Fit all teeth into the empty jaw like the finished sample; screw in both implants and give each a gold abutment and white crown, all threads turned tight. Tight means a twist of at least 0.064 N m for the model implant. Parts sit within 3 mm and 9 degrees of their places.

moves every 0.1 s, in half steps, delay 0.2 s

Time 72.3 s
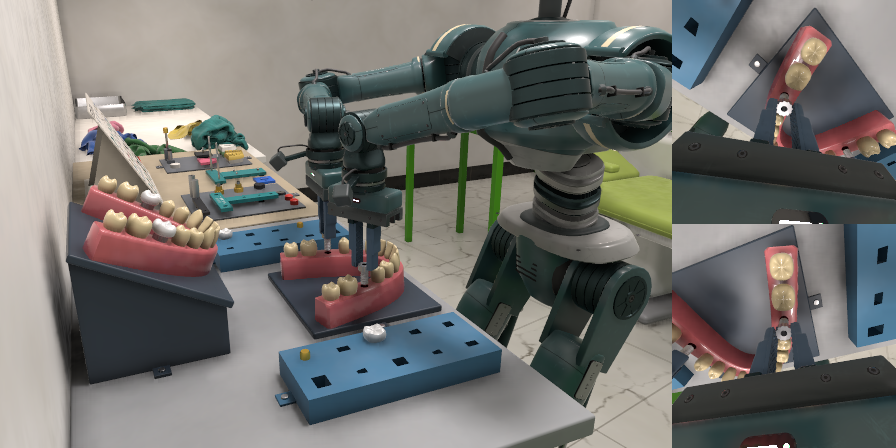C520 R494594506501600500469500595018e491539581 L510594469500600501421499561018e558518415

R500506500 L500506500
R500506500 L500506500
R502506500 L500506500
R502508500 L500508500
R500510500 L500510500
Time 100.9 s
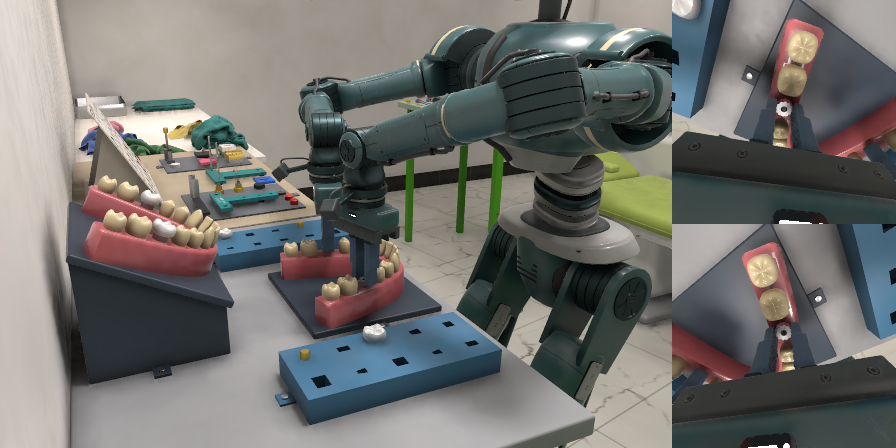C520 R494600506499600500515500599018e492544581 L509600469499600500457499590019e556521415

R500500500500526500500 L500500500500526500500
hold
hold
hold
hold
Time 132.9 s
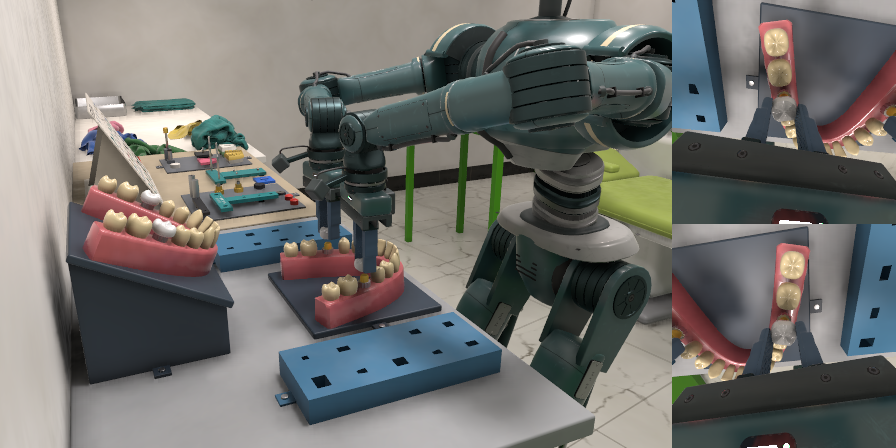C520 R494594506501600500453500589029e492540581 L510594469500600501471499596029e558519414

R500510500 L500508500
R500510500 L500508500
R500508500 L500510500
R500508500 L500510500
R500510500 L500510500
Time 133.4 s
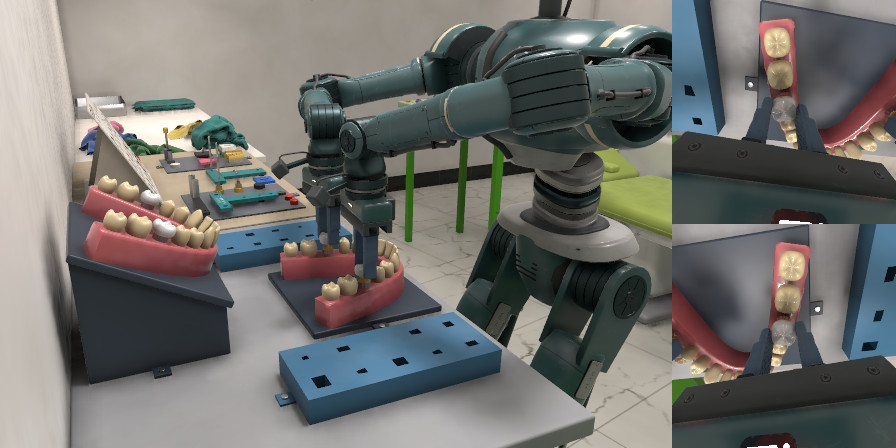C520 R494597507501600500454500589029e492542581 L510597469500600501470499595029e557520415

R500510500 L500510500
R500510500 L500510500
R500506500 L500506500
hold
R500500500 L500500500
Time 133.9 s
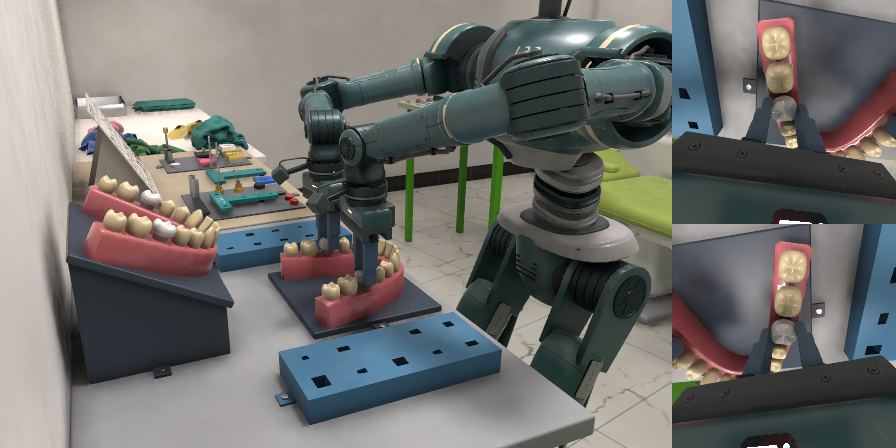C520 R494599507501600500454500589029e492543581 L510599469500600501470499595029e557521415

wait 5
R500500500500500500510 L500500500500500500510
R500500500500500500509 L500500500500500500509
hold
hold
R500494500 L500494500
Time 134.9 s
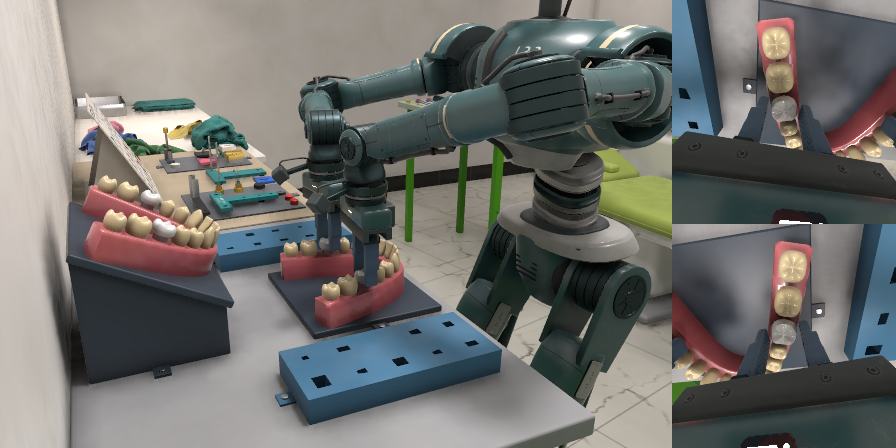C520 R494599507501600500454500589038e492543581 L510599469500600501470499595038e557521415

R500484500 L500484500
R500472500 L500472500
R500462500 L500462500
R499448506 L504448496
R498430522 L512430483
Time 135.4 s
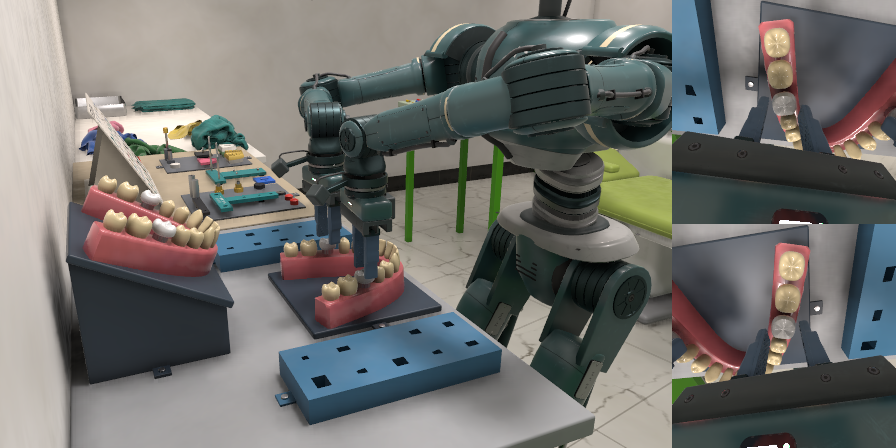C520 R494594506501600500453501589038e492540581 L510594469500600501470499595038e558519414

R494430547500502500500 L531430463
R492454579 L550452439
R491480591 L558480430
R492492579 L550494439
R495498553 L534500459e550498473
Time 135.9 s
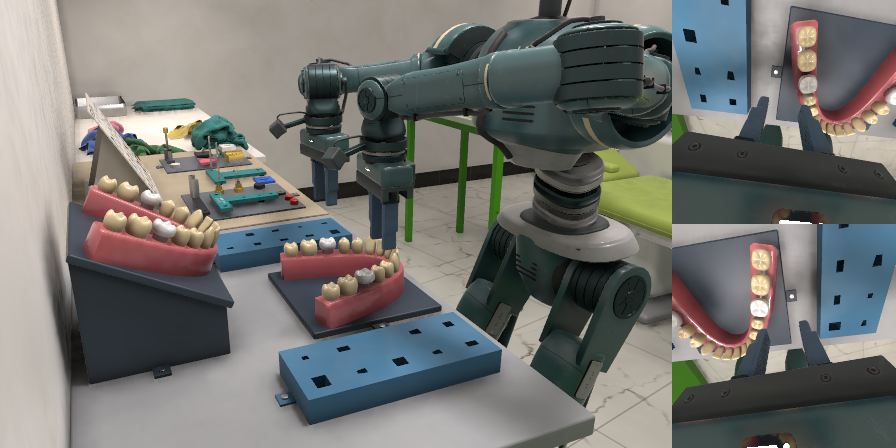C520 R493580522501600500454501589038e493534596 L519580458499600501470499595038e572513405

R496502524 L514500481
R499502506 L504500496
hold
hold
hold
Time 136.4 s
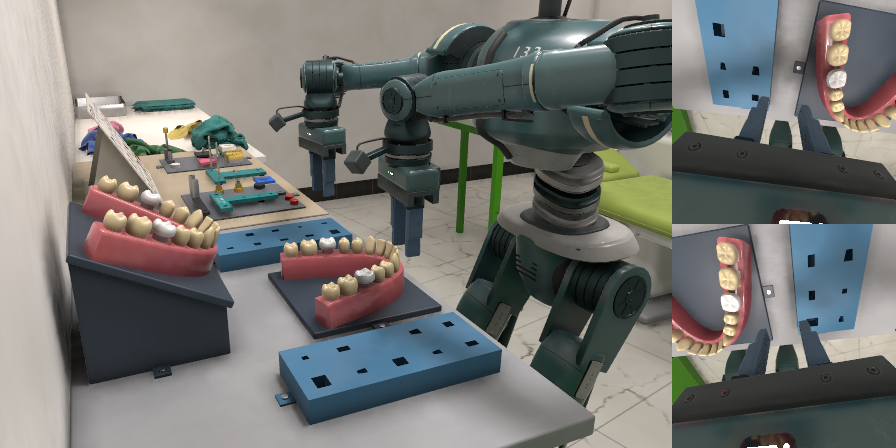C520 R492580529501600500454501589038e495533603 L524580452500600500470499596038e578513401

hold
hold
hold
hold
hold
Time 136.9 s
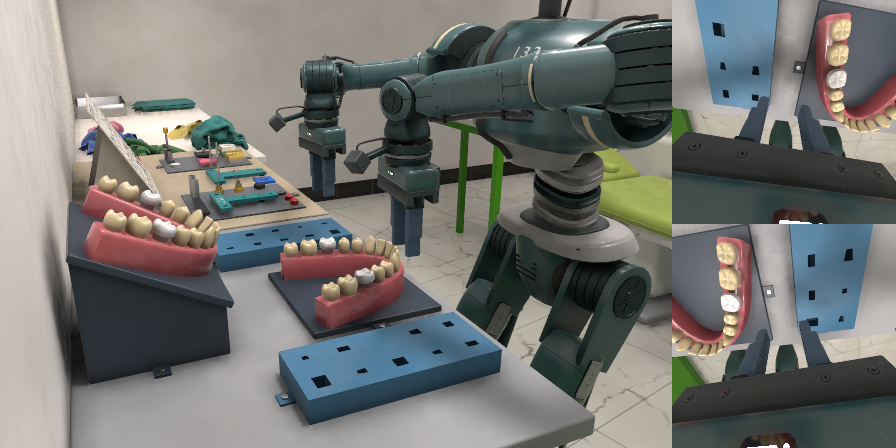C520 R492580529501600500454500589038e495533603 L524580452500600500470500595038e578513401

hold
hold
hold
hold
hold
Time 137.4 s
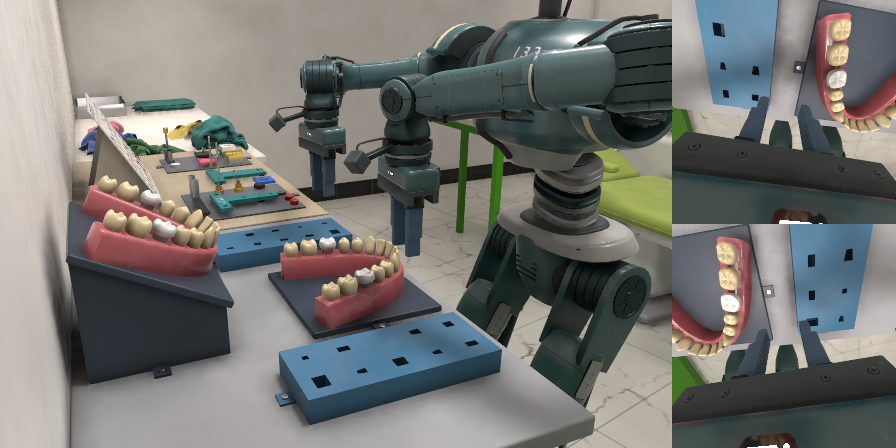C520 R492580529501600500454500589038e495533603 L524580452500600500470500595038e578513401

done
